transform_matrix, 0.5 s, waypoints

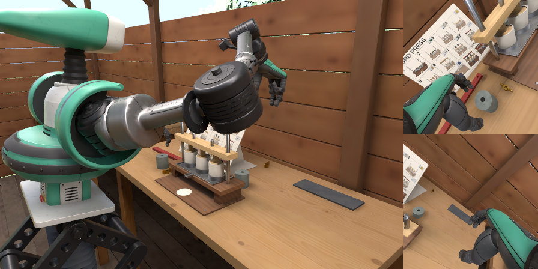R 510 -260 388, 0 0 -100, 100 -1 0, 60, tips 15 9 124, 23 84 125, 6 84 125, -10 40 66, -21 39 59. L 466 357 116, 0 0 -100, -91 41 -1, 70, tips 15 -4 124, 24 -89 126, 6 -89 126, -10 -40 66, -21 -40 59. Base. Camera -155 -842 553, 57 77 -28, 80 -60 -3
right matrix: 0.010 1.000 -0.002 0.510 1.000 -0.010 -0.001 -0.260 -0.001 -0.002 -1.000 0.388; gripper: 0.060; thumb: 0.015 0.009 0.124; index: 0.023 0.084 0.125; middle: 0.006 0.084 0.125; ring: -0.010 0.040 0.066; little: -0.021 0.039 0.059
left matrix: -0.410 -0.912 0.005 0.466 -0.912 0.410 -0.003 0.357 0.001 -0.006 -1.000 0.116; gripper: 0.070; thumb: 0.015 -0.004 0.124; index: 0.024 -0.089 0.126; middle: 0.006 -0.089 0.126; ring: -0.010 -0.040 0.066; little: -0.021 -0.040 0.059
base: 0.000 0.000 0.000

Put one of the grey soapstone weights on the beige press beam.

right matrix: 0.011 1.000 0.001 0.510 1.000 -0.011 -0.011 -0.260 -0.011 0.001 -1.000 0.388; index: 0.024 0.085 0.125; middle: 0.007 0.085 0.125
left matrix: -0.411 -0.912 0.004 0.474 -0.912 0.411 -0.003 0.345 0.001 -0.004 -1.000 0.052
